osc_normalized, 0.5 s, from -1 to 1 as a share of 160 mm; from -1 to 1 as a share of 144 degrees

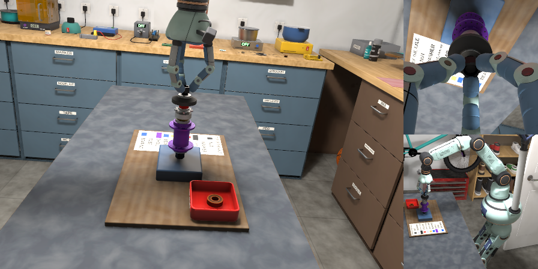R 561 94 1071, -1 -1 -100, -100 6 1, 14, tips 0 -15 146, 13 7 146, -13 8 146. Base. Camera 606 -622 1271, 0 92 -40, 99 4 9

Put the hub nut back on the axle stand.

[0.000, -0.001, -0.003, 0.000, 0.000, -0.200, 1.00, 0.000, 0.012, -0.005, -0.013, -0.005, -0.012, 0.006, -0.013, -0.004, 0.000, 0.000, 0.000]
